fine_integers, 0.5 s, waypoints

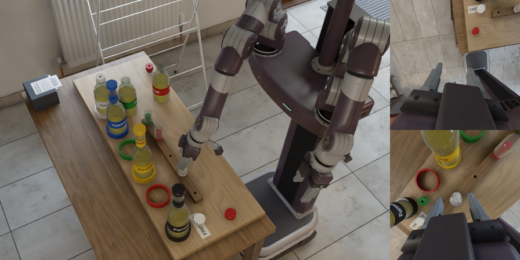R 490 -38 143, 27 -21 -94, -61 -79 0, 60. L 305 347 336, 19 -8 -98, -35 -94 1, 60. Base. Camera 986 795 1478, -35 -53 -77, -86 51 4
48994,-3849,14313,28296,-9659,5013,6027,30464,34659,33581,30337,-5474,3111,6000,0,0,0

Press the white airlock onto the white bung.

49181,-3963,9236,28293,-9658,5011,6027,30460,34657,33581,30347,-5477,3111,6000,0,-1,2
